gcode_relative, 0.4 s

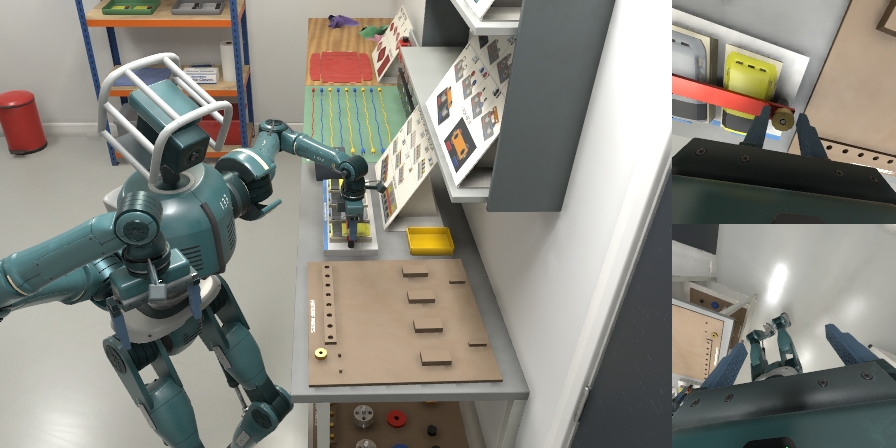R 348 -305 402, 0 0 -100, -30 -96 0, 110. L 187 480 82, 0 0 -100, 67 -75 0, 37. Base. Camera 998 -727 1094, -48 67 -56, 81 59 1

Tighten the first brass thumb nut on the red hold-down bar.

T2 G91 G1 X-0.3 Y0.1 Z0.0 A0.1 B-0.3 C45.1 S37.3
